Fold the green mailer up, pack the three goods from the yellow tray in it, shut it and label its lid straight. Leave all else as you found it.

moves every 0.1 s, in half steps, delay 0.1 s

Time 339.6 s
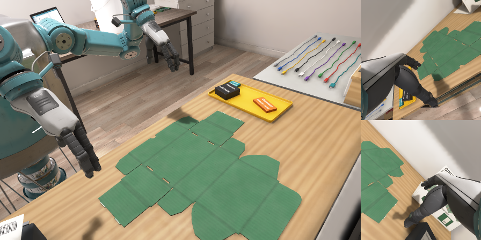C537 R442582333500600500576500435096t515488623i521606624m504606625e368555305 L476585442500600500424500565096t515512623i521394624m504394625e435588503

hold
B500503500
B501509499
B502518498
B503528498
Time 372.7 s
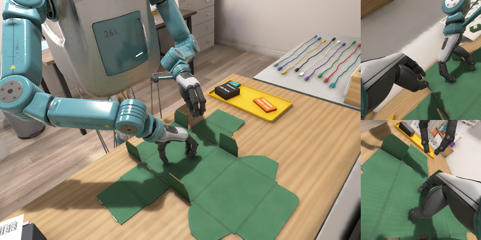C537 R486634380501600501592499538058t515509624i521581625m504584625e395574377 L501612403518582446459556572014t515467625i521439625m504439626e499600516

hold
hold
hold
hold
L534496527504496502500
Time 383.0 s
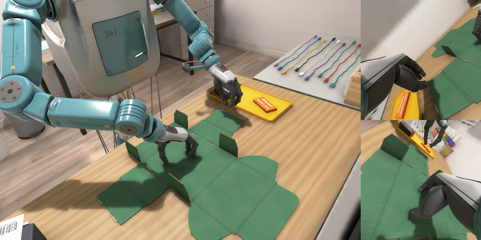C537 R486634380501600501592499538058t515509624i521581626m504584625e395574377 L537621428517596478437528573015t515468625i521438625m504439626e517590529

L514570507506496502500e492508501
L504546500
L500522498
hold
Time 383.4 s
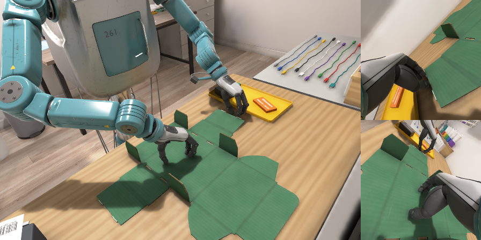C537 R486634380501600501592499538058t515509624i521581626m504584625e395574377 L540633429516597482435524572014t515468625i521438625m504439626e516591529

hold
L496502496509500493500
L491504491517500483500
L489504489520500479500i501501500
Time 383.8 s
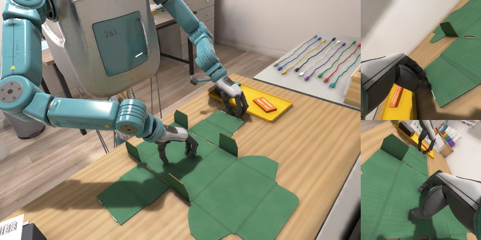C537 R486634380501600500592499538058t515509624i521581625m504584625e395574377 L539633429520597486436524573014t515467624i521438625m504439626e515592526

L489504489517500481500
L493502491511498489500
Lt502502500
L498494496502500498500
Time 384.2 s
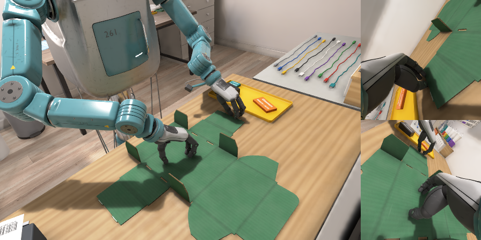C537 R486634380501600501592499538058t515509624i521581625m504584625e395574377 L538633428531595496438523575013t513467624i522439625m504439626e513593522

L496486496t503502500
L496482496498500500500t503501500i499500500
L498482496t502500500
L496484496
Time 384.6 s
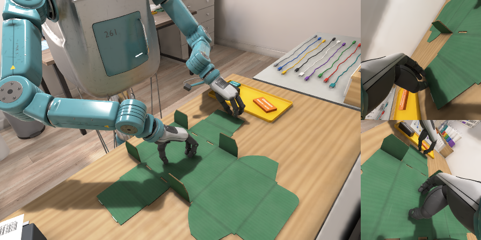C537 R486634380501600501592499538058t515509624i521581625m504584625e395574377 L537630428531595496438524575015t514468624i521439625m504439626e514593521

L494480494
L491472487498500500500t503500501
L483462483494498498500
L478460476492492499500
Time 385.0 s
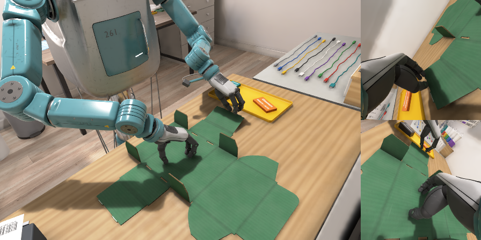C537 R486634380501600500592499538058t515509624i521581625m504584625e395574377 L536625426532595495438525574015t513469624i521439625m504439626e514593520

L480466478490488503500t505499500e492502475
L511488509487498515500
L543512539484508527500t508499500
L545546541486508523500t502499500
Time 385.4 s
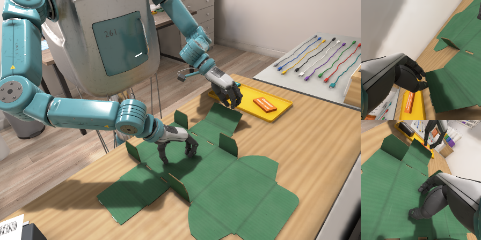C537 R486634379501600501592499538058t515510624i521581626m504584625e395574377 L535620426526596488434527571014t516468625i521439625m504439626e516591524

L525568520491506513500t498500500
L508564505
L504544500
L495522492
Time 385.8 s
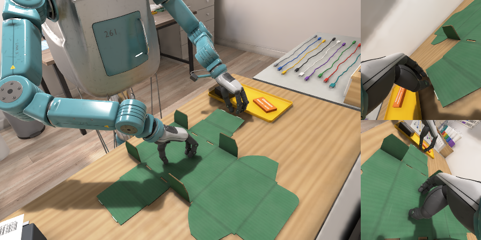C537 R486634380501600501592499538058t515509624i521581626m504584625e395574377 L540632430517597482435524572014t516468625i521439625m504439626e514592530

L487508485
L481502481
L481498481
L481478481
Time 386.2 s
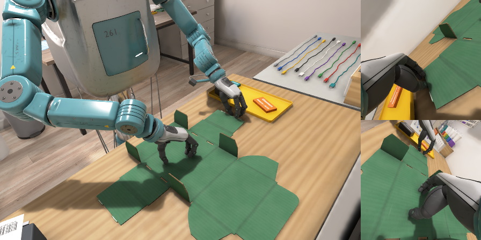C537 R486634380501600500592499538058t515509624i521581625m504584625e395574377 L537633428517597482435525571014t510467624i521439625m504439626e512593527

L481456483496500500500t507500500e507496488
L476448478492496499500t511500501
L470454472492490501500t514500501
L464458465490484503500t516499501
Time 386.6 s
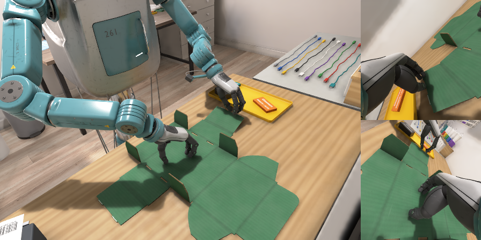C537 R486634380501600500592499538059t515509624i521581625m504584625e395574377 L534624425518596480433527569015t510468624i521439625m504439626e512594523

L474462472490478501500t503499500
L485476485494484502500t497499500
hold
L500500498t497500500
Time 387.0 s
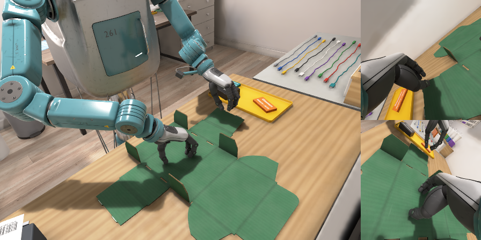C537 R486634380501600501592499538058t515509624i521581626m504584625e395574377 L529618420519595477425530560014t517468625i521439625m504439626e508596517

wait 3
L502502498
L502504498
hold
hold
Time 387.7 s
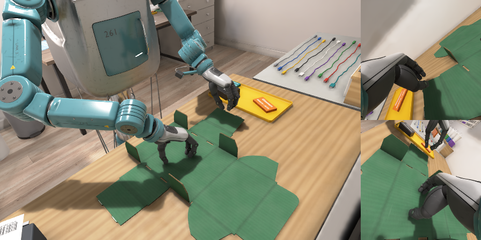C537 R486634380501600501592499538058t515509624i521581626m504584625e395574377 L529618420519595477425530560014t515467625i521439625m504439626e508596517

hold
L485494483498492500500
L472490474492484501500
L479506490482494499500
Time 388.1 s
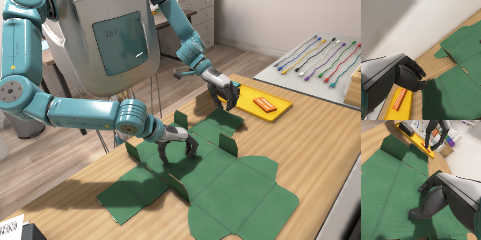C537 R486634380501600501592499538059t515509624i521581626m504584625e395574377 L526617417520595475422531555014t515467625i521439625m504439626e504597513

L493532520474510496500
L500548532472516496500e503504590
L498554530476516498500
L491558519486510499500
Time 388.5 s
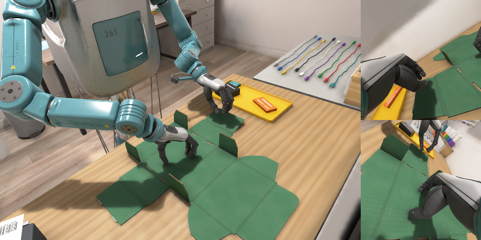C537 R486634380501600501592499538059t515509624i521581625m504584625e395574377 L525625421520588457428543554014t515468625i521439625m504439626e504599529

L487558511
L488538501
L492516495
Lt500503500
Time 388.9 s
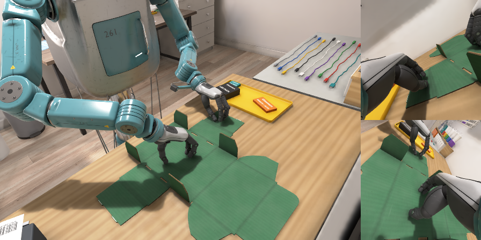C537 R486634380501600500592499538058t515509624i521581626m504584625e395574377 L522632423519587455429544554010t514464624i521439625m504439626e500600531

L498506496
L498496496500502498500t501506501
L498486496500502496500t502507502
L498478496500502496500
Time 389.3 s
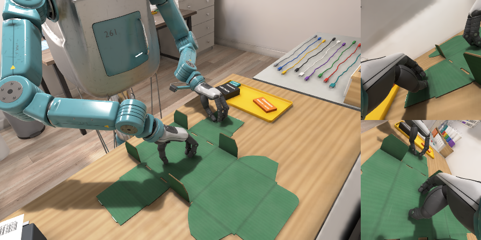C537 R486634380501600501592499538058t515509624i521581626m504584625e395574377 L522631422520587454430545555014t515468624i521439625m504439626e500600531

L496476496498502496500t500501501
L496478494498502496500t500498500
L494478494498502496500
L491470487498504494500
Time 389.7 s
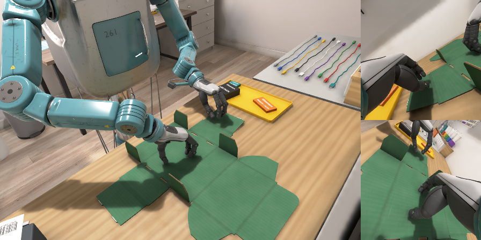C537 R486634380501600501592499538059t515509624i521581626m504584625e395574377 L520626421522586453432548556015t516469625i521439625m504439626e500600531

L485466485498504494500e507498486
L481464481499504492500
L480468478499504492500
L478470476497504492500
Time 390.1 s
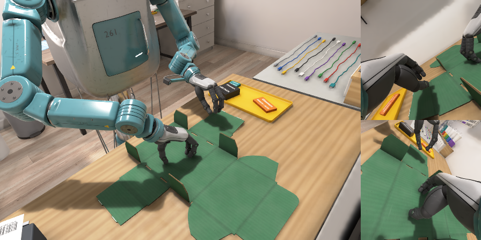C537 R486634380501600501592499538059t515509624i521581626m504584625e395574377 L517619418525584451437552557014t516468625i521439625m504439626e500600527

L476474476496504494500
L474478474498510494500
L472482472502516494500
L472486470502522496500
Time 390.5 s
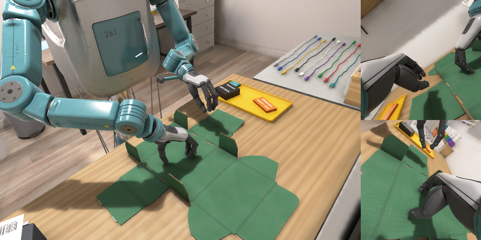C537 R486634380501600500592499538059t515509624i521581626m504584625e395574377 L511613412526582449444556561014t516468625i521439625m504439626e500600523

L470490468502526496500
L470496468504526496500e530484480
L470500468504522496500
L470504468502514498500
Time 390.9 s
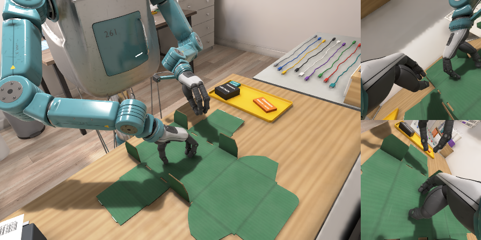C537 R486634380501600501592499538059t515509624i521581626m504584625e395574377 L504612405520582447457556571014t516468625i521439625m504439626e505598518

L470508470
L483506481500502500500
hold
hold
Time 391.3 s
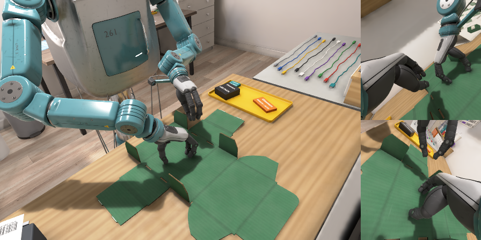C537 R486634380501600500592499538059t515509624i521581625m504584625e395574377 L500613401518582447460556572014t516468625i521439625m504439626e502598514

hold
hold
L534496527504496502500
L568492553508492503500e547480548
L588502563516488505500
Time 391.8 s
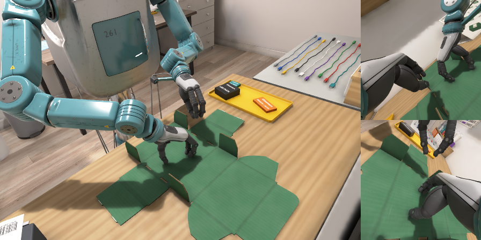C537 R486634380501600501592499538058t515509624i521581626m504584625e395574377 L507612407519584449457554573014t516468625i521439625m504439626e507597519

L590514559521484510500
L588522555525482510500
L588524555525480508500
L590526555525480510500e537470521
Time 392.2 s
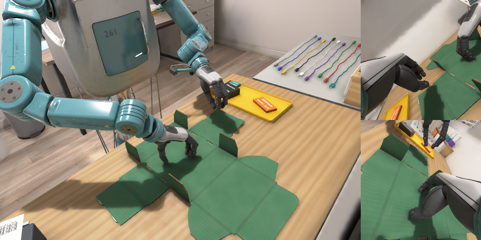C537 R486634380501600501592499538059t515509624i521581626m504584625e395574377 L526616420519592466445538574014t516468625i521439625m504439626e516591526

L585534550525482510500e535472517
L562558535520486507500e513488511
L535580519512490503500e492506505
L516572507
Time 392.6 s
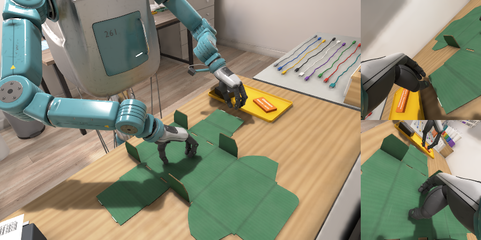C537 R486634380501600501592499538059t515509624i521581626m504584625e395574377 L539628429516597481435525572014t516468625i521439625m504439626e519588529

L504550502
L502526500500500500500
hold
Lt500501500
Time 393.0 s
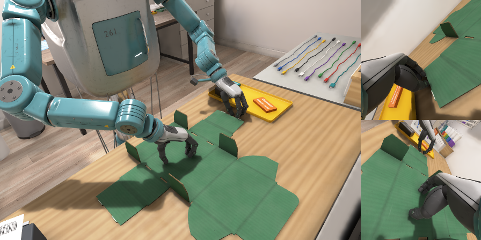C537 R486634380501600500593499538058t515509624i521581626m504584625e395574377 L539633429516597482435525572013t515466624i521439625m504439626e517590529

Li501500500
L500510498t500502500
L496508496
L493508491i500499500
L489506489t500503501
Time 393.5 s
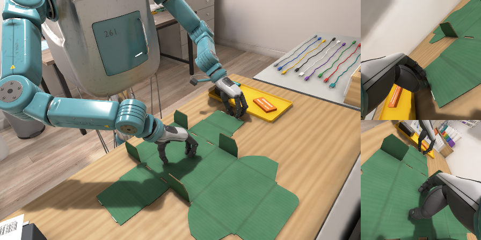C537 R486634380501600500593499538058t515509624i521581626m504584625e395574377 L539633429517597482435525572013t514466624i522439625m504439626e517590529

L487504489t502503501
L491504491t503504502
Lt505504502
Lt506504502i500501500
